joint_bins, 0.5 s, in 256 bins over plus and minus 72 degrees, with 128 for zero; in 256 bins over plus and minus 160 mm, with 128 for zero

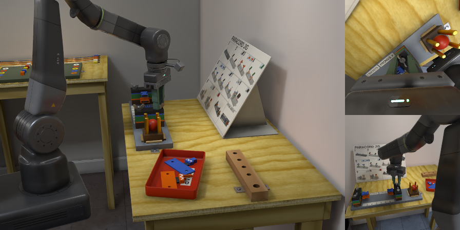R joints -16 20 95 0 64 66, 466 52 916, 0 0 -100, -76 -65 0, 26. Torso joints 338. Base. Camera -15 -1214 1395, 36 86 -36, 92 -40 -2

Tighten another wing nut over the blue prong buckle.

128 119 117 128 148 114 187 128 128 128 128
